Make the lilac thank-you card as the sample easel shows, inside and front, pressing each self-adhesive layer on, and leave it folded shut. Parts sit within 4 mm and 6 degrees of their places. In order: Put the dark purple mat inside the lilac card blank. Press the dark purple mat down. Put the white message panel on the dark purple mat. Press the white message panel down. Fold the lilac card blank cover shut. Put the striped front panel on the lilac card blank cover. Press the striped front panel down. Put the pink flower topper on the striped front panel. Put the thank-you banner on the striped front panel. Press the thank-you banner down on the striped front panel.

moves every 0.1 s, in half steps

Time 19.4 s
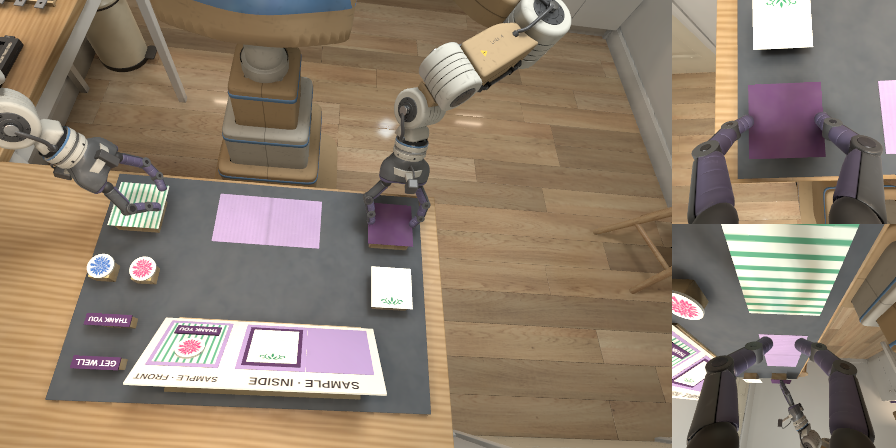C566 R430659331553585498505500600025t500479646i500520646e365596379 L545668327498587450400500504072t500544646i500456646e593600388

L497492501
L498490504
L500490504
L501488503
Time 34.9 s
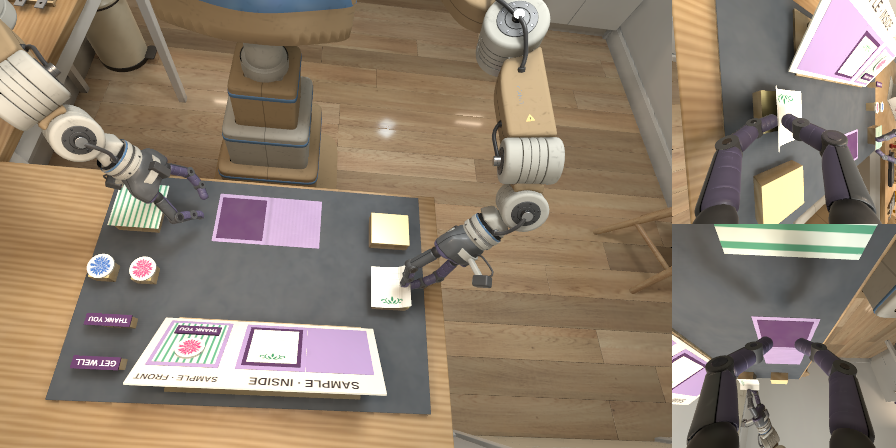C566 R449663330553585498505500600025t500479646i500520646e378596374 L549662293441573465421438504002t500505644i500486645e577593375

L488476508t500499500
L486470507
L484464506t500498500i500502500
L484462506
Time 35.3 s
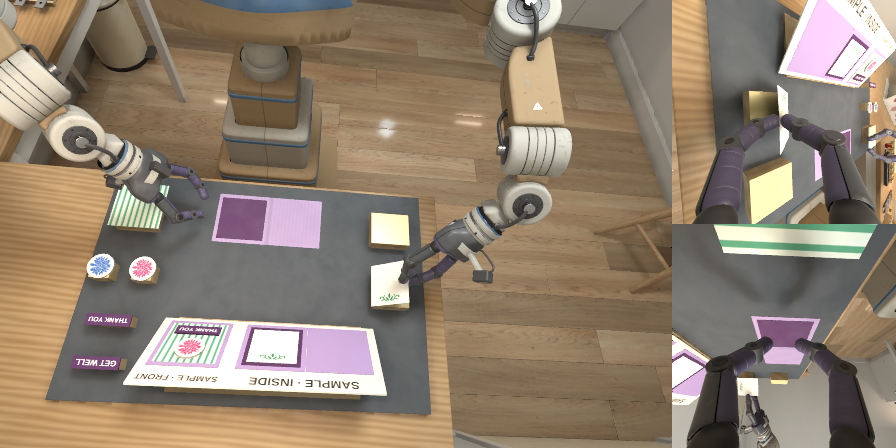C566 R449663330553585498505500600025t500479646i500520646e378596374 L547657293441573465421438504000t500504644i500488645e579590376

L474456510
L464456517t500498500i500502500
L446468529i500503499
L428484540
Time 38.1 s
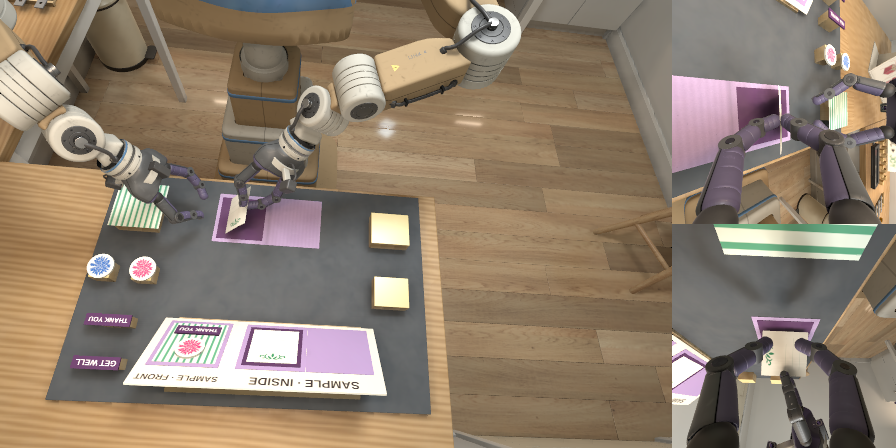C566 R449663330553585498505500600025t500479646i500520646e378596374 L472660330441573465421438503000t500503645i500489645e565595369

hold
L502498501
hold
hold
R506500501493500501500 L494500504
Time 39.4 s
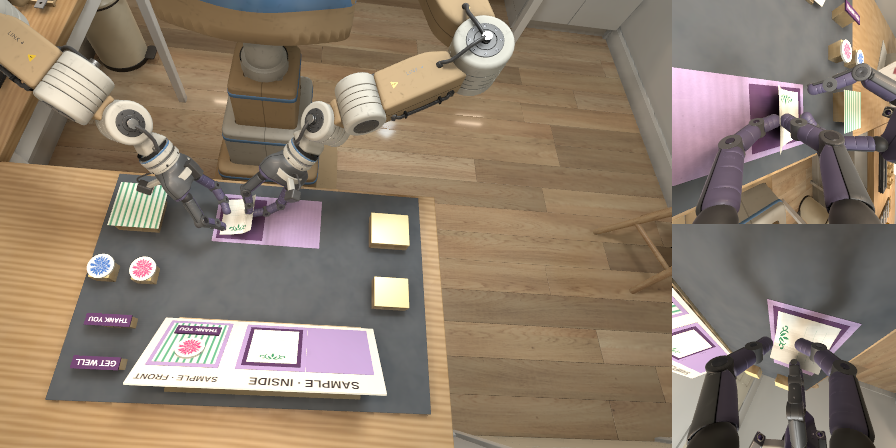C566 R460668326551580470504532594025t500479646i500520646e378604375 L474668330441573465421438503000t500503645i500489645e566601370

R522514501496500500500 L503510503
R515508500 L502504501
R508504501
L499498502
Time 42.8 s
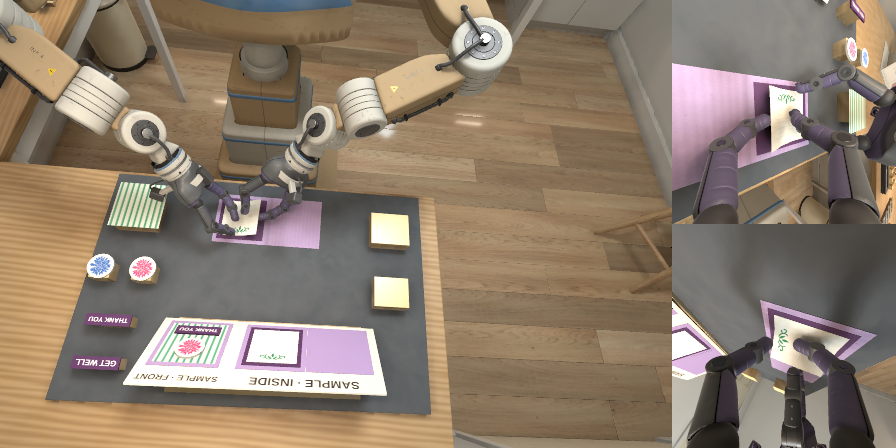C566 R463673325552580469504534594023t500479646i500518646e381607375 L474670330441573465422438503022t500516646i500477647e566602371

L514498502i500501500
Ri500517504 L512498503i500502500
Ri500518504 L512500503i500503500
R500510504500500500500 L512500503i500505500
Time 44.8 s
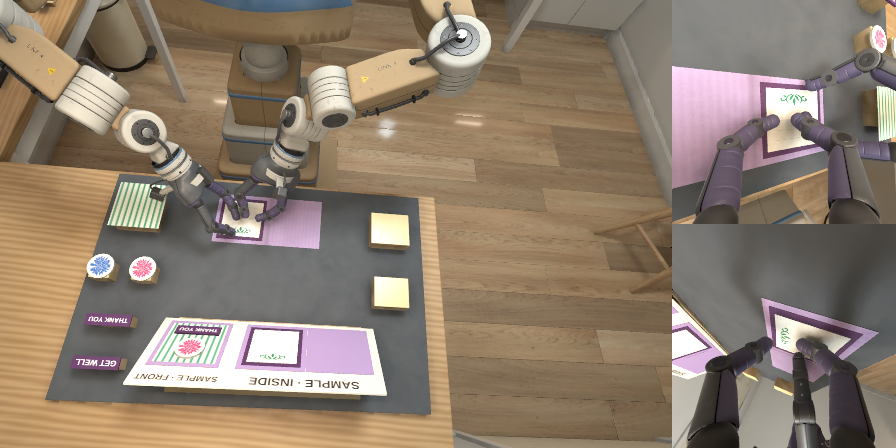C566 R463673325552579468504534594027t500479646i500522647e381607375 L474674330458581459411455504012t500516646i500488645e555599367

R484504506 L498506504i500496502
R473506508 Li500494502
R464508506i500516502 Li500493503
R460508506i500513502 Li500491503
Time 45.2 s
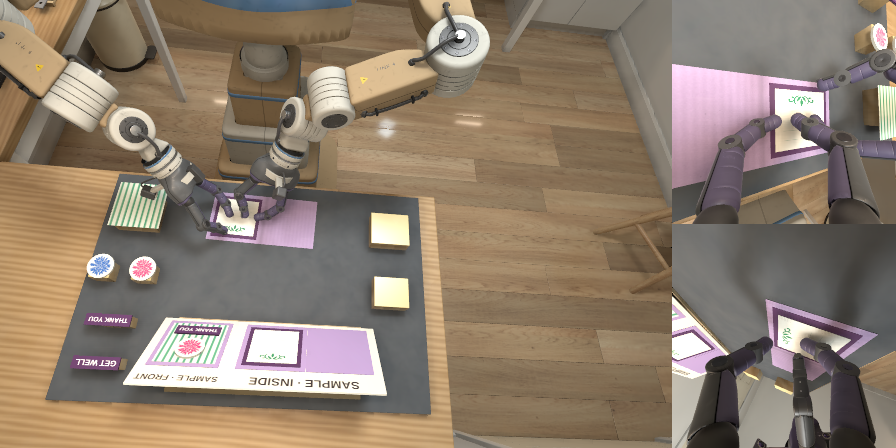C566 R459672325553579469505534594032t500479646i500527648e377607377 L473674330457581459411455505010t500516646i500490644e555599367

R467510505i500511501 Li500489504
R473510506i500510501 Li500488504
R483512504i500508501 Li500487505
R490514502i500507501 L502500501i500486505
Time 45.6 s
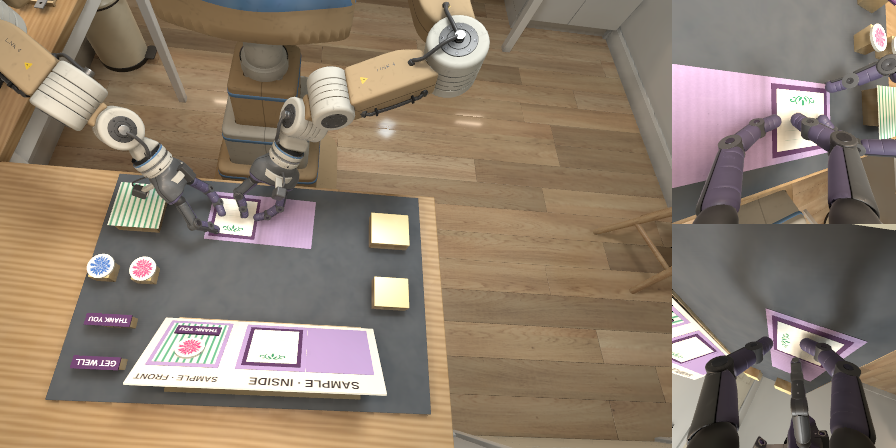C566 R455672326553579469505534594031t500479646i500526647e374607378 L473674330457581459411455505010t500516646i500489645e555599367

R492514503i500506502 L504492502501500498500i500485505
Ri500505502 L505486502502500496500i500485504
R493512501i500505502 L517476501500500496500i500486503
L533472499500500496500
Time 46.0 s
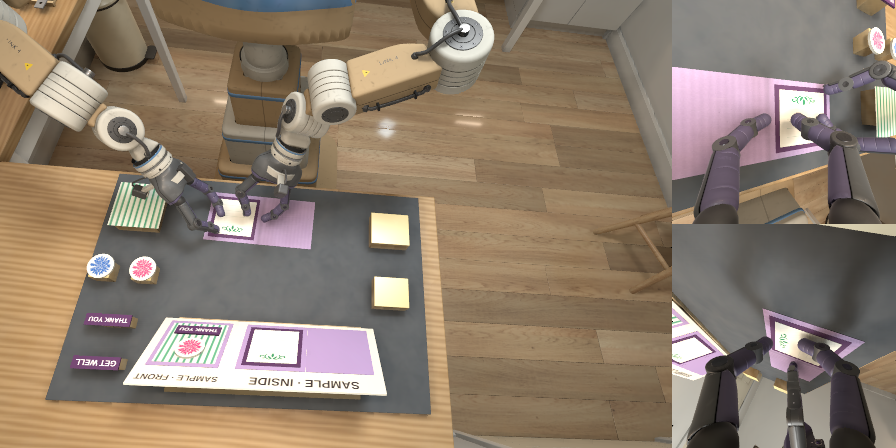C566 R455673326553579469504534594029t500479646i500524647e374607378 L476671330459582459410457504024t500516646i500475649e556597367

Ri500505502 L560478498i500502499
Ri500504502 L582490497i500508498
L596496496i500510497e583486530
Ri500503502 L593498497i500507498
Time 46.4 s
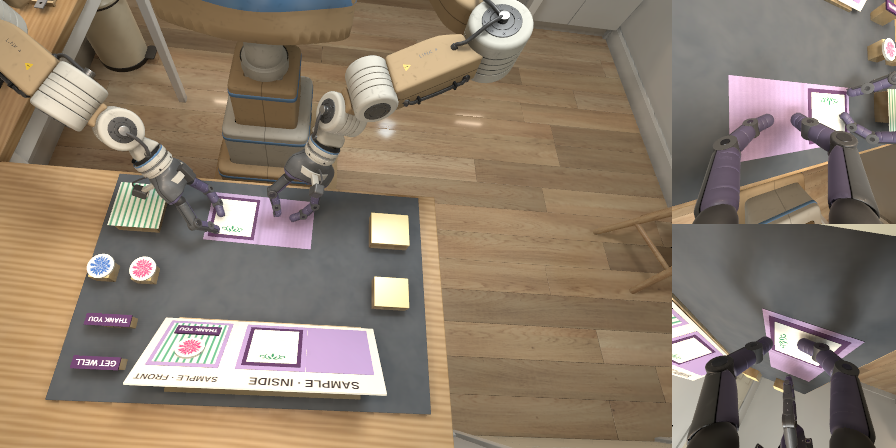C566 R455673326553579469504533594028t500479646i500523647e374607378 L493669329460582460409458504018t500516646i500482647e569594371

Ri500503502 L584498498
Ri500502502 L571498498
L551498498
Ri500502502 L535498500
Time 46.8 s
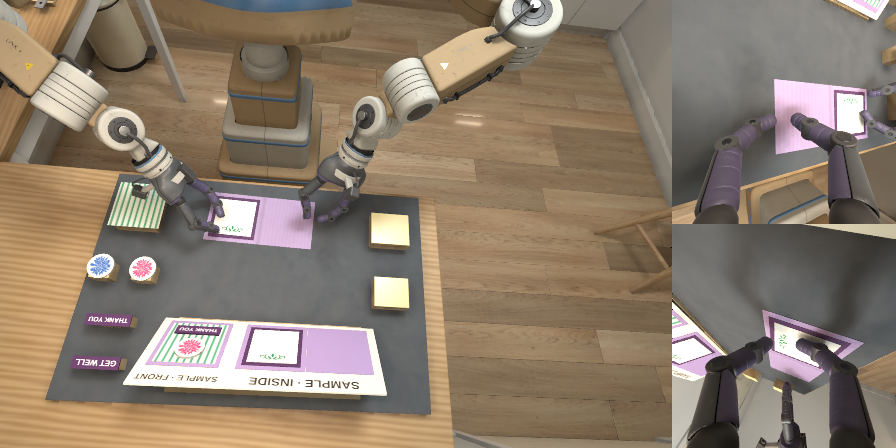C566 R455673326553579469504533594026t500479646i500521647e373607378 L506669329459582460410458504016t500516646i500484646e581593378

L520498500
L509498500
L504498500
hold
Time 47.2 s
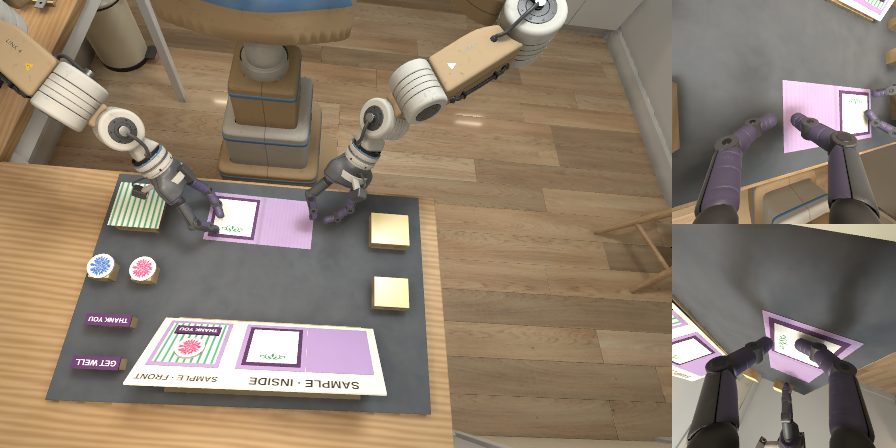C566 R455673326553579469504534594025t500479646i500520646e373607378 L509669328460582460409458504016t500516646i500484646e584593379

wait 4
L496496500
hold
hold
L499498502
hold
hold
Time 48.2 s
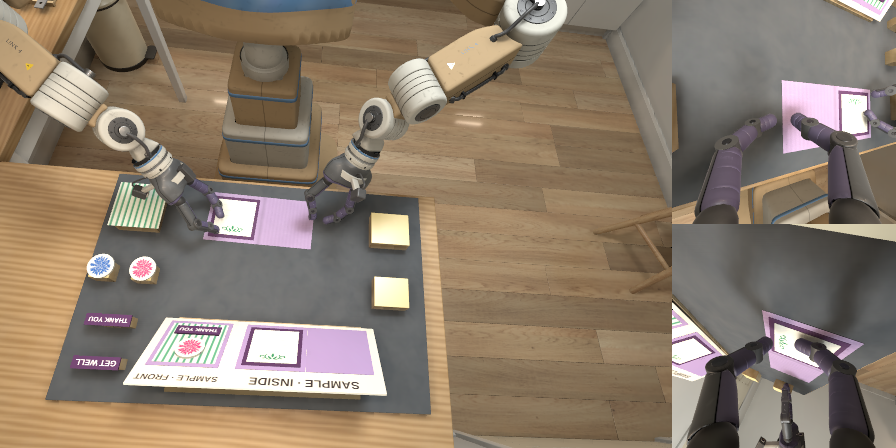C566 R455673326552579469504534594025t500479646i500520646e374607378 L508669328460582460409458504016t500516646i500484646e583593379

L495502502
Ri500505503 L490508502
L485512500499502497500
L483514499
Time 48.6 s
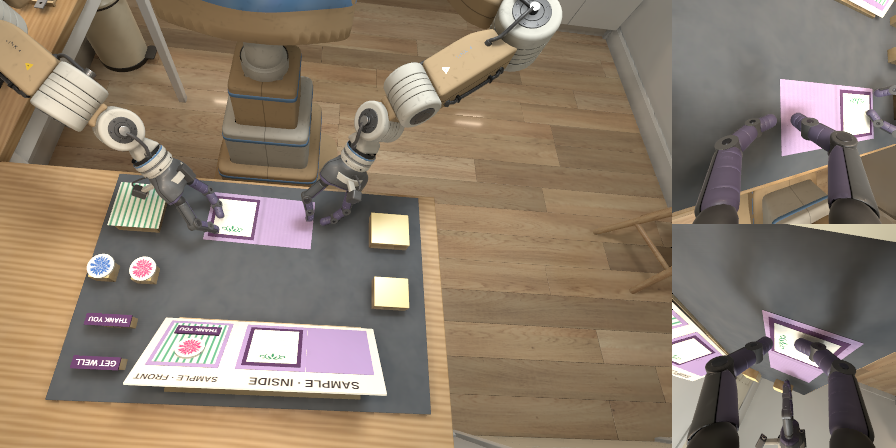C566 R455673326552579469504534594025t500479646i500520647e373607378 L506671328460582460409459505016t500516646i500484646e582594378

L484512502500502500500
L488510501
L490506502500502500500
Ri500506502 L493504501
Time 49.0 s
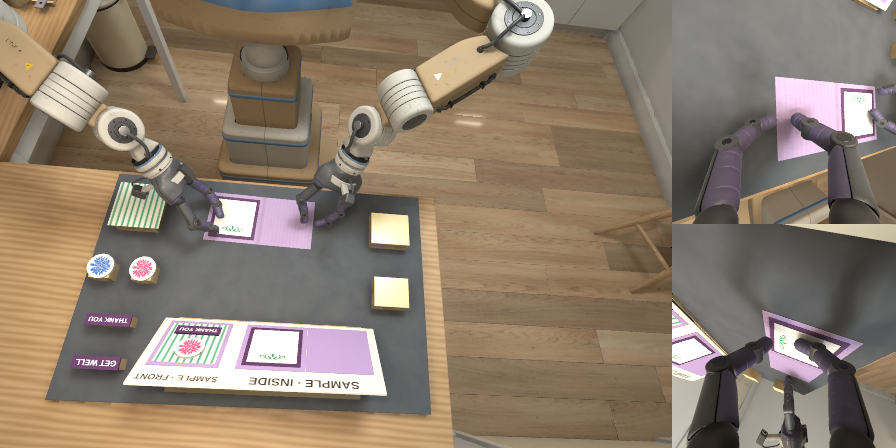C566 R455673326552579469504534594024t500479646i500520647e373607378 L504673328460582460409458506015t500516646i500484646e580595377

L493502501
L493502501
L488502501i500499501
Ri500506502 L488500503
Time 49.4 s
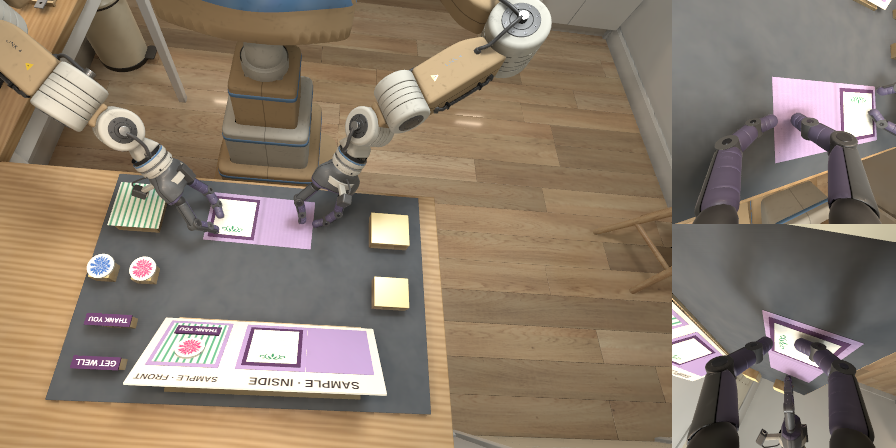C566 R455673326552579469504534594025t500479646i500520647e373607378 L503674328460582460409459506015t500516646i500485646e579596376

L485500504
L483502504
L486502502i500501501
Ri500507502 L488502503
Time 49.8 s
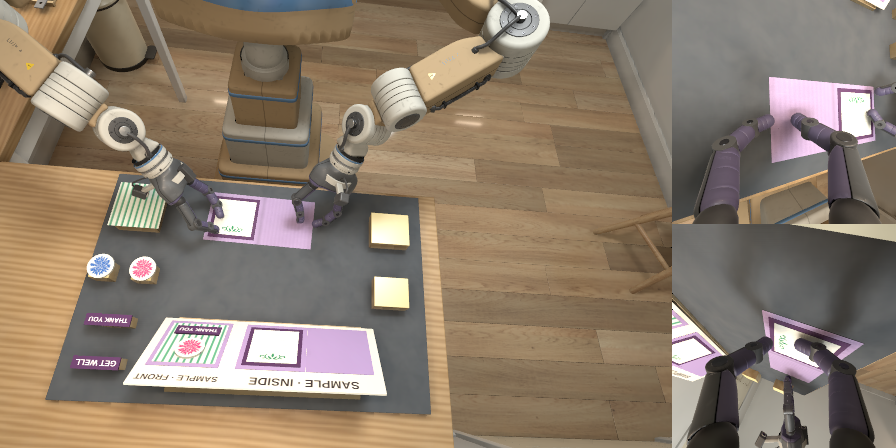C566 R455673326552580469504534594024t500479646i500520646e374607378 L502673328460583460409459506019t500516646i500481646e577595375

L489498504i500503501
L488490503i500504501
L488480503499502497500i500506501
L486468502499500493500
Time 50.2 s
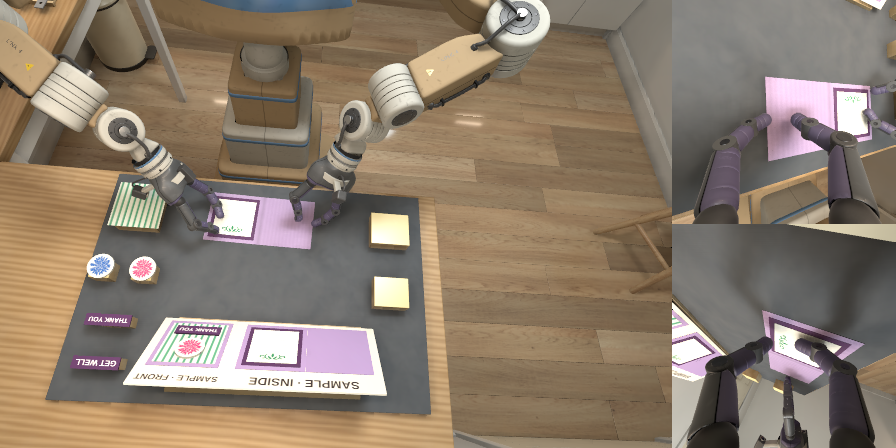C566 R455673326552579469504534594025t500479646i500520646e373607378 L501672328461583460408460506022t500516646i500477649e577594375

L481456503500500491500i500510498
L477448503500500491500i500512496
L470440504499502493500i500514495
L461438505i500515495
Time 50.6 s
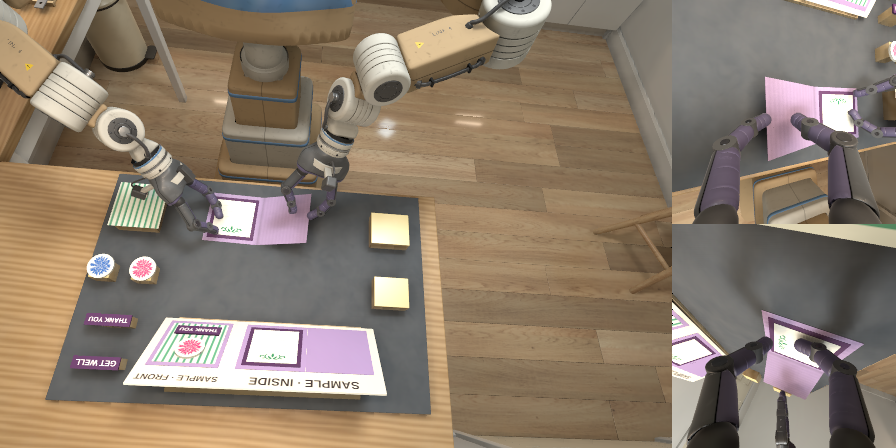C566 R455673326552580469504534594024t500479646i500520646e373607378 L498660328467585459406467507022t500516646i500477649e571587371

Ri500508503 L454442506501500507500i500516495
L447450507502500514500i500517494
L442458507503502523500i500515495
L442466507502502529500
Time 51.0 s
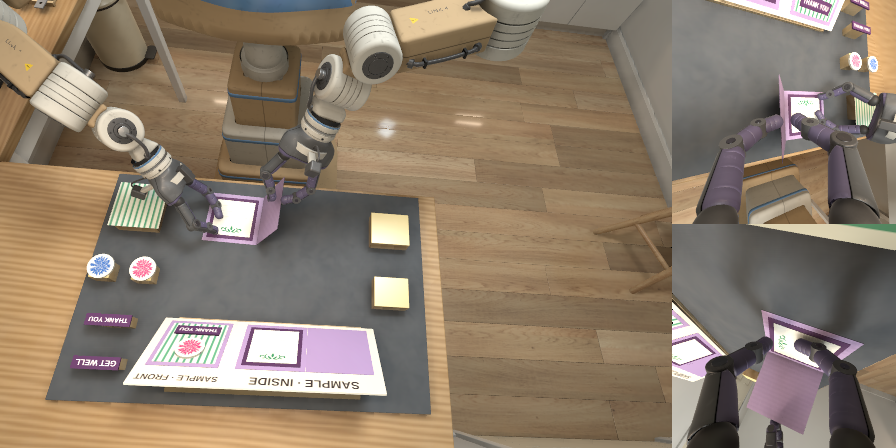C566 R455673326552580469504534594024t500479646i500520646e373607378 L489651329460583460409459506008t500516646i500492644e568582370

Ri500509504 L447474505503500534500i500500501
L449478506504500537500i500495502
L452486505503500538500i500492503e522538510
L454494506501500538500
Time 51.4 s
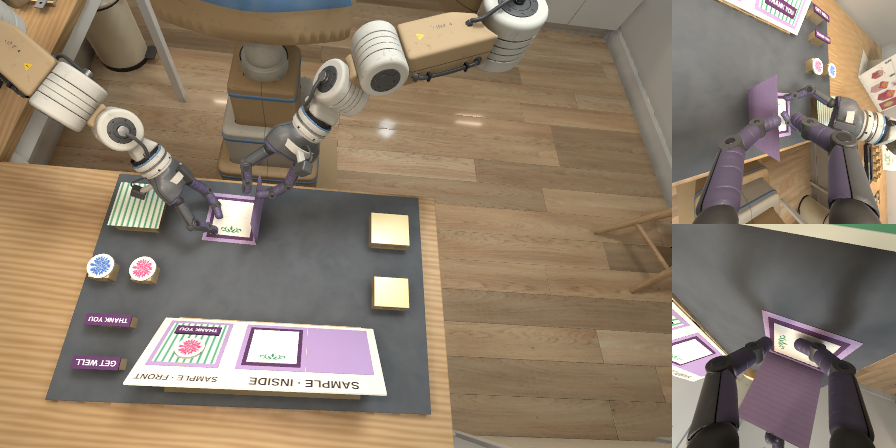C566 R454673326552579469504534594024t500479646i500520647e373607378 L476647330439570462423436505012t500516646i500488646e571588371

Ri500510503 L454508506502500536500
L454522506501500529500
L455536504501500513500i500498500
L456544505499500497500
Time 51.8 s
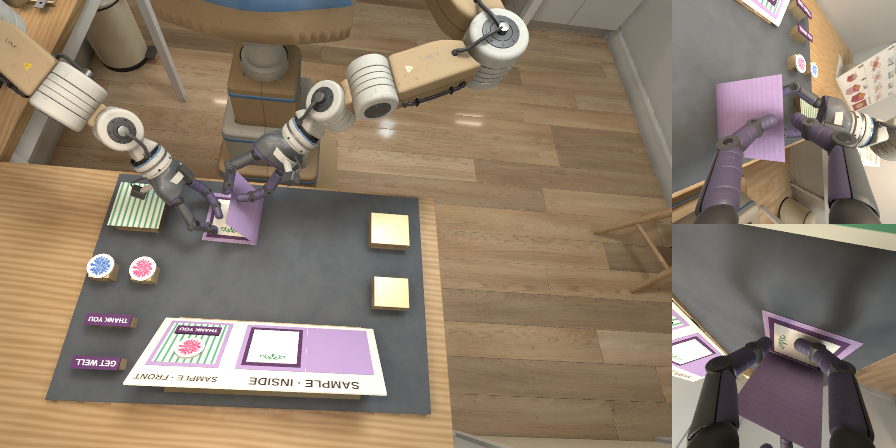C566 R454673326552580469504534594024t500479646i500520647e373607378 L467652330430561463433425504015t500516646i500485646e570599372

L463550505499500488500i500499500
Ri500511503 L473552506498500486500
L501548503498500484500
L528546501498500484500
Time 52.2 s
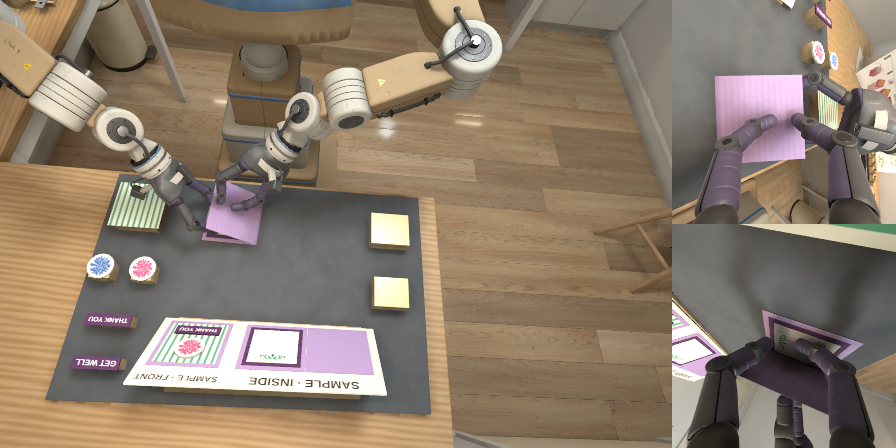C566 R454673326552579469504534594024t500479646i500520647e373607378 L464663331436567462426433505015t500516646i500484646e562602369

L538532499498500486500
L530524500499500488500
L518512499500500491500
Ri500511503 L509506500
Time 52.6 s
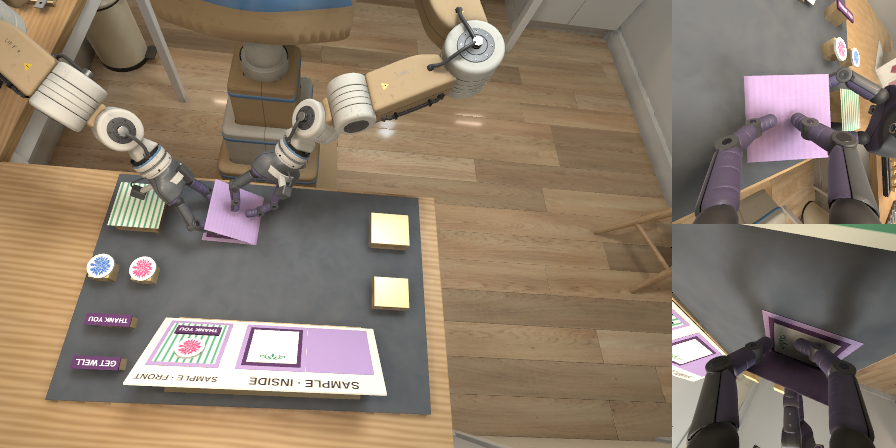C566 R454673326552579469504534594024t500479646i500520647e373607378 L470668330441571462421439506015t500516646i500484646e563603370

L504500502
hold
Ri500512503
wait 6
R498498504t500488500i500525501 L498498499500500491500
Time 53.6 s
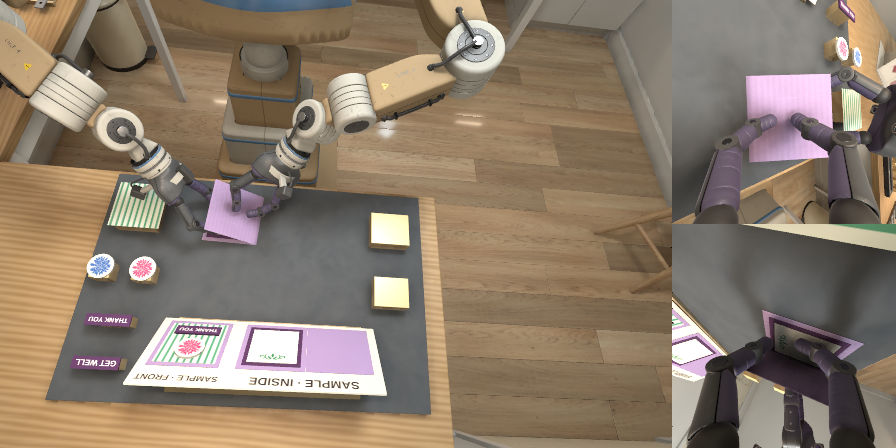C566 R454673326552579469504534594025t500479646i500520647e373607378 L470668330442572462421439506015t500516646i500484646e563602370

R494488504t500476500i500541498 L496498498500500485500
R478478506t500469500i500555493 L496502500500500476500
R460474506t500472499i500550491 L497508503498500469500
R453472508t500480498i500539490 L498514504496500465500
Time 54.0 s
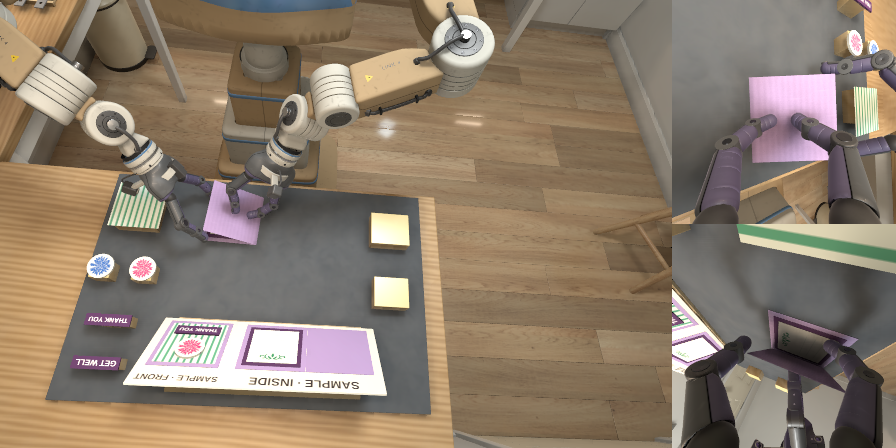C566 R450669326552580469504534594099t500449646i500565644e370605379 L470670330453579462413451506015t500516646i500484646e555598367

R453470508t500495500i500513496 L501514503496498465500
R453468508497496503500t500503500i500484505 L502514501497498466500
R453468508496492509500i500475508 L502514501498500471500
R464476508493484516500t500503500i500477506 L501514503499500482500
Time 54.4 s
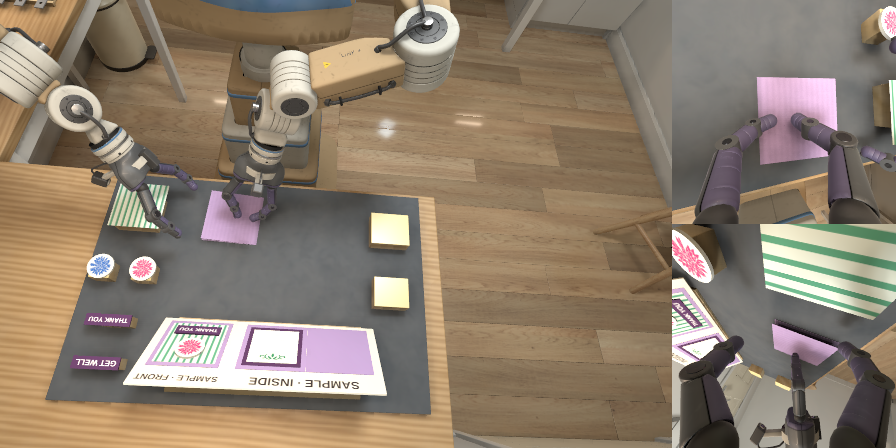C566 R440664327551580469501536593105t500445646i500566644e362601382 L470673330473587459404473507015t500516646i500485646e540594365

R481486505490476522500 L501514503i500499501
R489490504490472524500 L500516504501500498500
R489490504489472526500 L500516504i500496503
R485490504487472525500 L498516505i500494504
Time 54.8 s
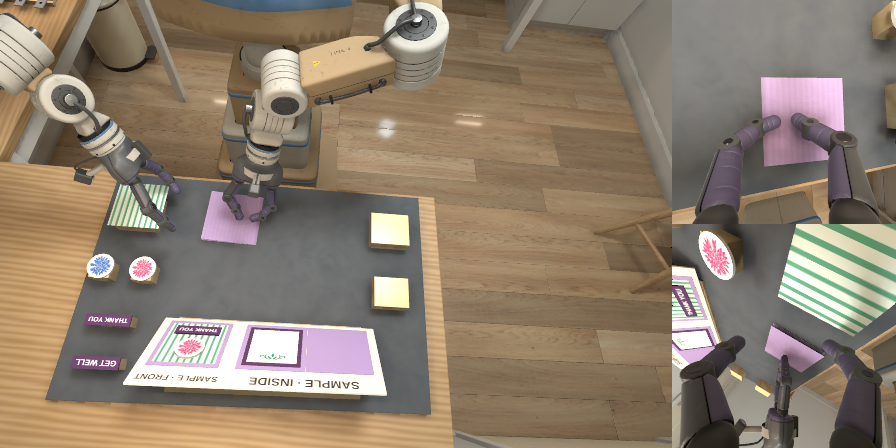C566 R436662328543586471478541589092t500446646i500554646e363595380 L471674329476588459403477507010t500516646i500489643e538594365

R484492506487472525500 Li500492505
R483492508489472526500 Li500490506
R482490505489472526500 Li500489506
R482490505489472526500 Li500487507
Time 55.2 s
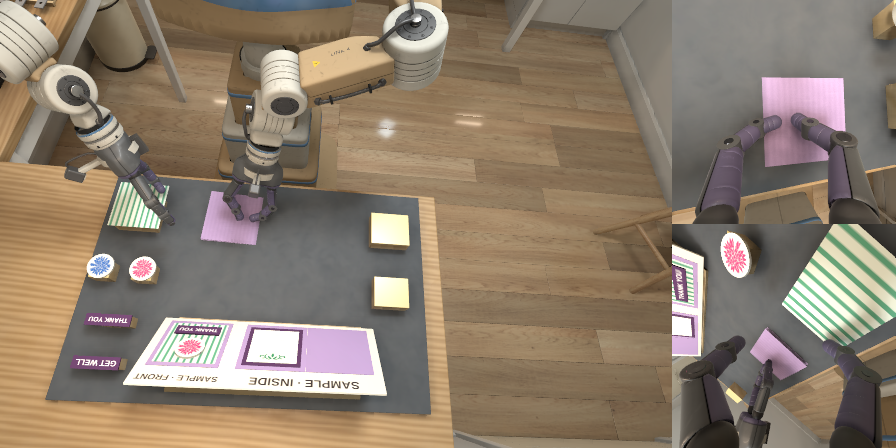C566 R433660329533590471454542578092t500446646i500554646e365590379 L471675329476588458403477507010t500516646i500490643e538594365

R482490507487472525500 Li500486507
R482490507487472525500 Li500485508
R482490507489472526500 Li500483508
R483490508489472526500 Li500482508
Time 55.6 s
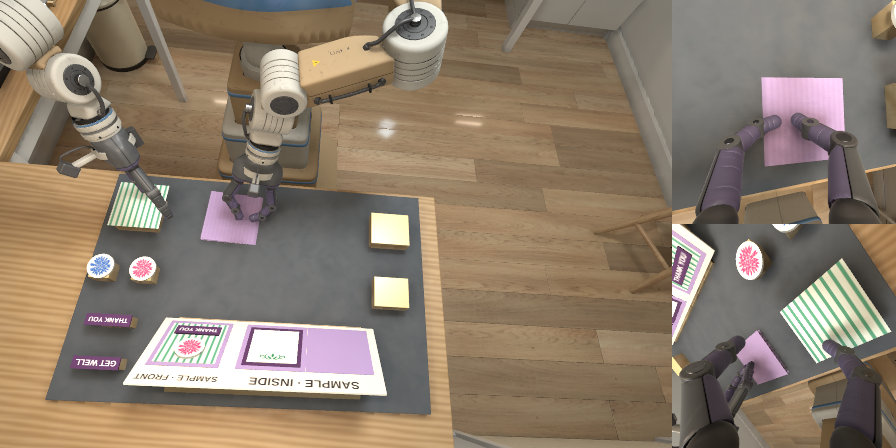C566 R428659330523592468432539563092t500446646i500554646e367586378 L471674329476588458403477507010t500516646i500489644e538594365

R484490506489472526500e511476494 L498514505i500481508
R482492505487472525500e511476496 L498502505i500480508
R482490507487472525500 L498490505i500479508
R483490510489472526500 L500480504i500479507
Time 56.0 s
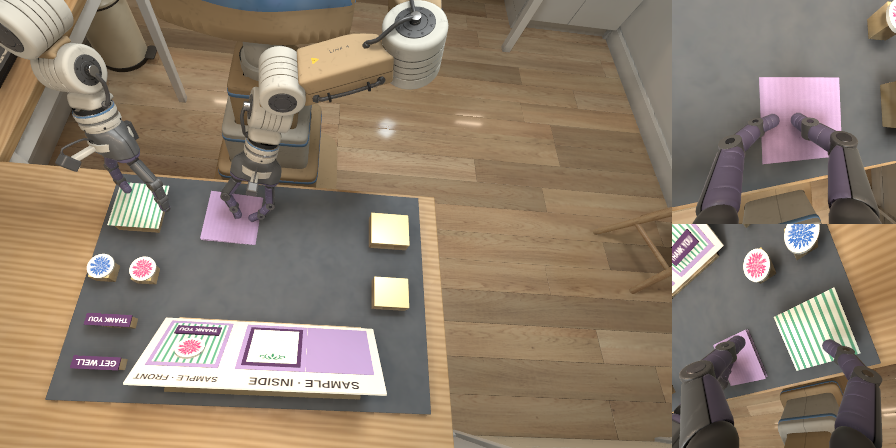C566 R424658331514592464415530544092t500446646i500554646e368581378 L470673330476588459403477507014t500516646i500485648e537593365

R485490509489472526500 L504472502i500481505
R488490508487474525500e514470498 L504474502
R485492509487474525500e513466499 L503480503i500508497
R488492508487472525500e514478498 L502486505i500514495
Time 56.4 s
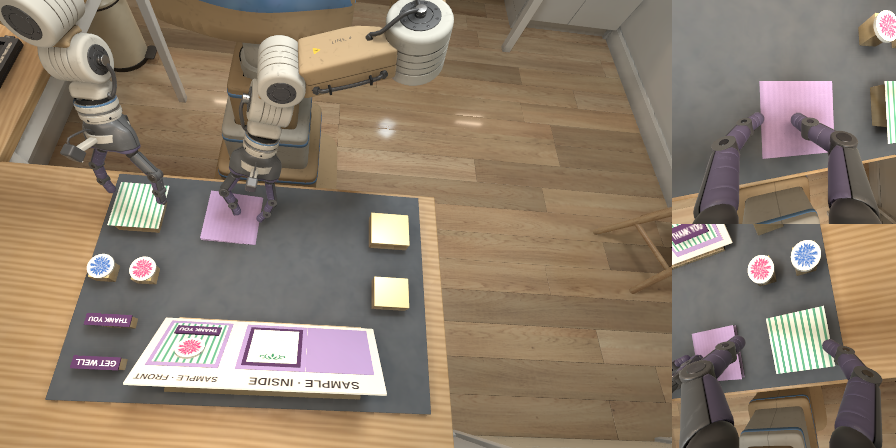C566 R421656332505590457404516524092t500446646i500554646e370575377 L470669330476588459403476507031t500516646i500469652e538590364

R492496508489472526500 L501492503i500515494
R496498505490476524500
R494502504492482518500e515490496
R490508507495488511500e506486501
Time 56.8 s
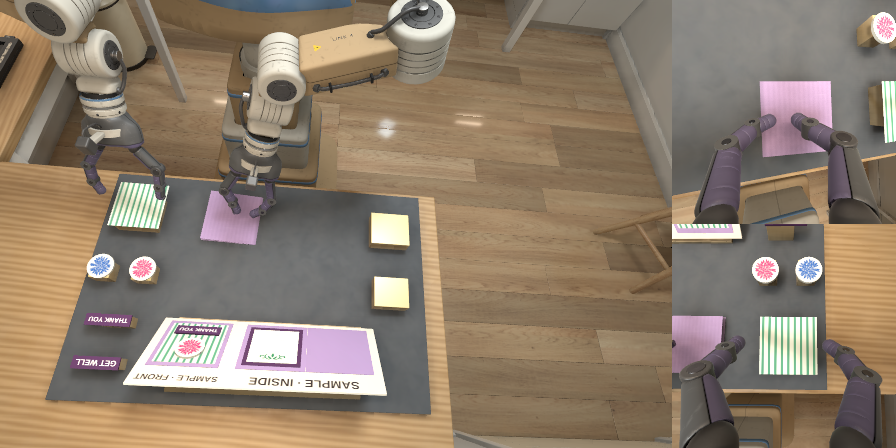C566 R419656332499587451400502506092t500446646i500554646e373573377 L470668330476588459403476507016t500516646i500483646e538590364

R484516506e495500502
R489518506e490508502
R494512504e496514498
R500506504e498508499
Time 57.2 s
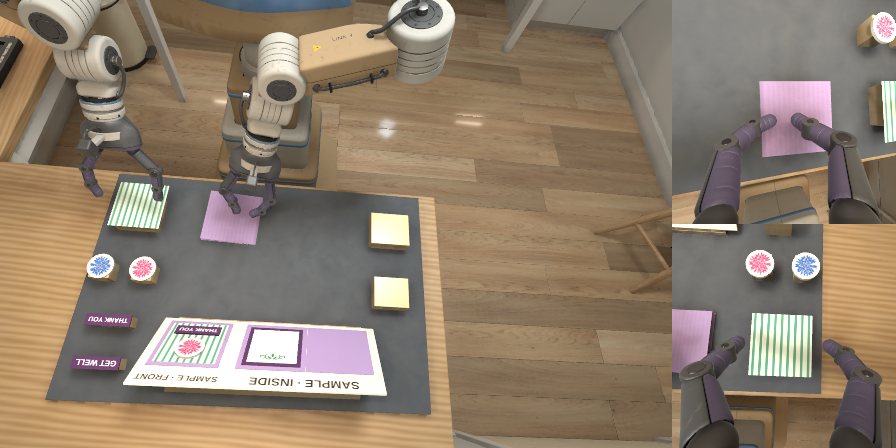C566 R416659333498587450400500504092t500446646i500554646e372573377 L470668330476588459403476507016t500516646i500484646e538590364

hold
hold
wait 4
R502498501
hold
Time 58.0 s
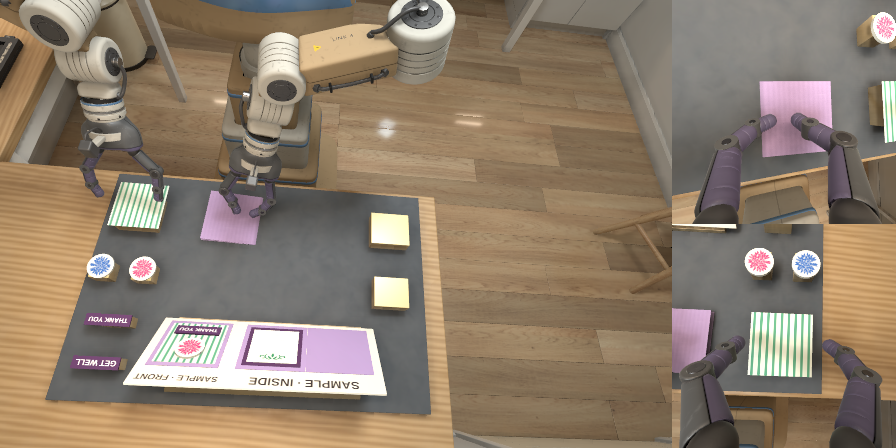C566 R416660333498587450400500504092t500446646i500554646e372574377 L470668330476588459403476507016t500516646i500484646e538590364

R504496502
hold
hold
R503514503 L509484504500500504500
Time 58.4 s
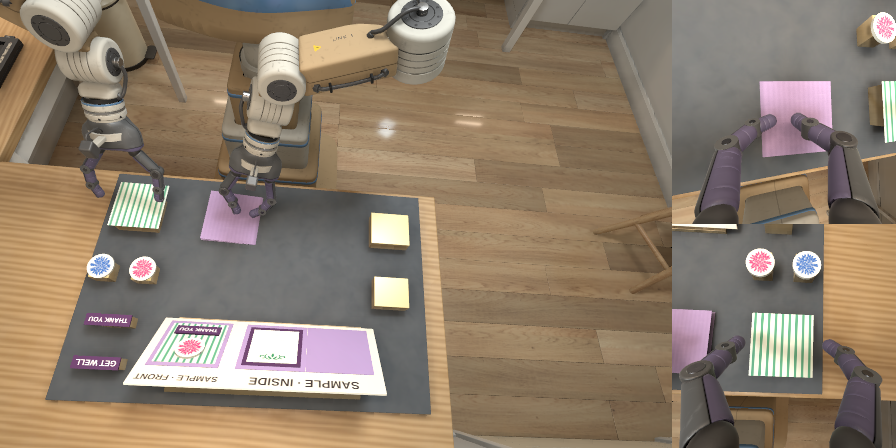C566 R417660333498587451400500504092t500446646i500554646e373573377 L470668330476588459403476507016t500516646i500484646e538590364

R503530503497500501500 L519470506503500508500
R503530503 L532456507503502512500
R503520503 L540446509505502513500
R503512503 L543442510506502516500
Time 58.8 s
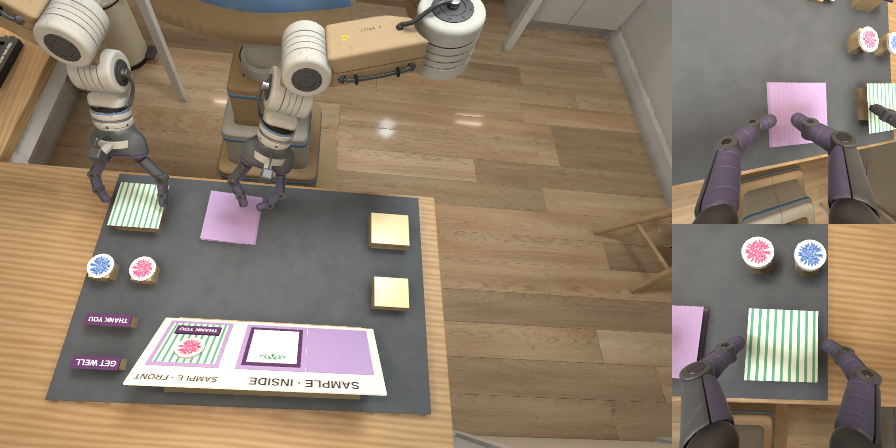C566 R417666333498586450400500504092t500446646i500554646e373578376 L476660331469587461405469507016t500516646i500484646e549587365

R503508503 L541444511506502516500
R501504503 L534454508505500513500
L524466506503500508500
L514478504
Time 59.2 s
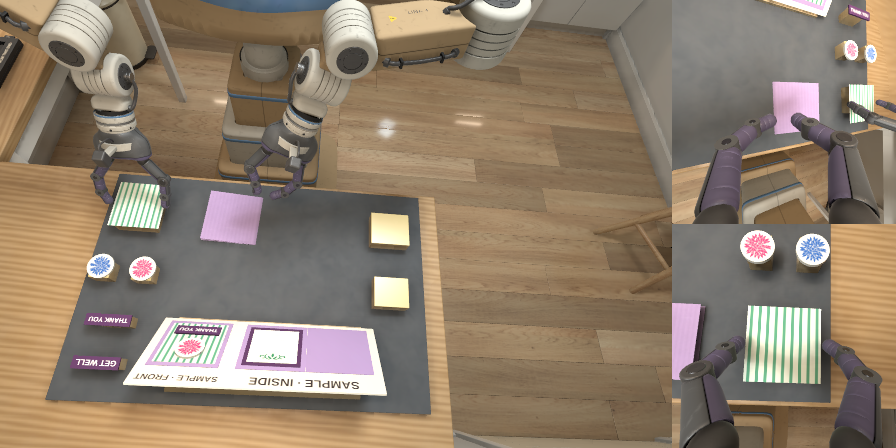C566 R417667333498586450400500504092t500446646i500554646e374579375 L482651332461585464409460506016t500516646i500484646e562584368

L507488503501500503500
R501498503 L503494503
hold
hold
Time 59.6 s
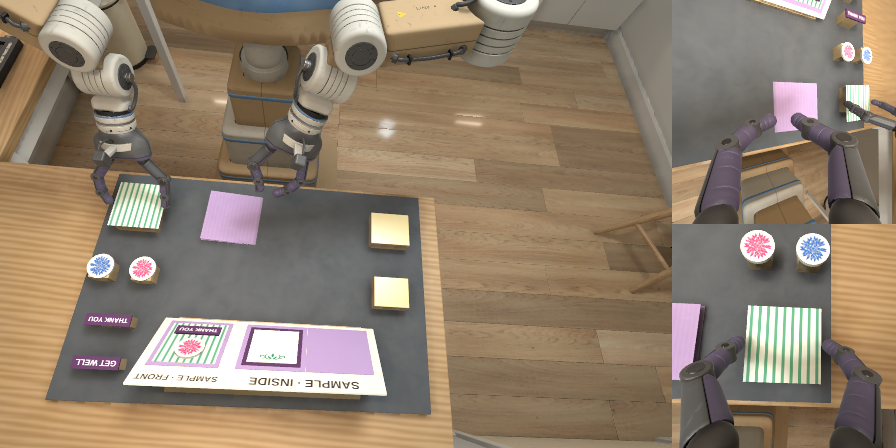C566 R417668333498586450400500504092t500446646i500554646e374579375 L483650333460584465409459506016t500516646i500484646e563583368

hold
Rt500509500i500487500
R499498502
Rt500509500
Rt500506500i500499500
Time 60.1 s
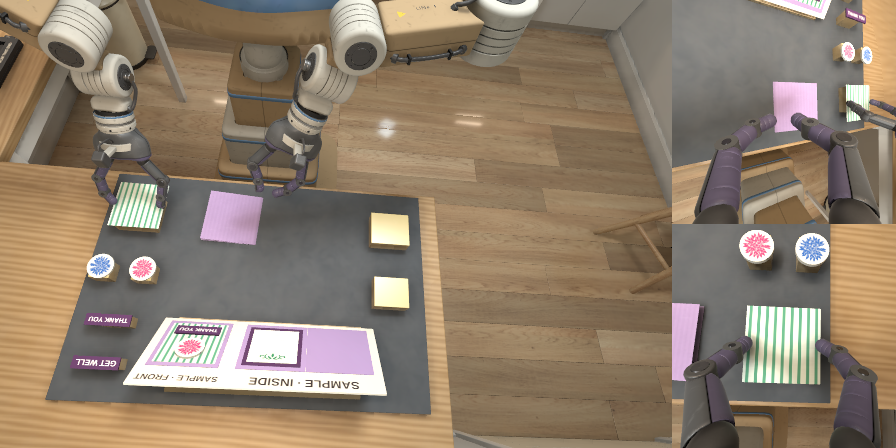C566 R417668333498586450400500504074t500455646i500545646e374579375 L483650333460584465409459506016t500516646i500484646e563583368

Rt500495500i500496500
Rt500498500i500490500
Rt500499500i500489499
hold
hold
